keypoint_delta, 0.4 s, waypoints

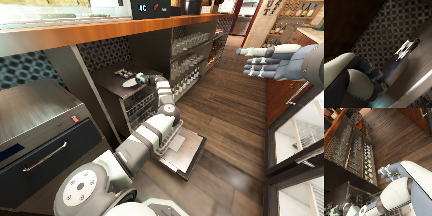R 203 85 273, -64 19 75, 74 42 52, 81, tips 13 -10 103, 18 89 104, 3 90 105, -11 90 102. L -168 376 694, -53 76 38, 63 65 -43, 0, tips 12 -30 103, 16 -40 103, 5 -41 104, -9 -35 48. Camera 1141, 0 67 74, 100 0 0

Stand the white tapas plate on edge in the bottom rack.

R500500500500500499500500500 L518420488504502498504503498t504475488i500511494m499513492r500499499
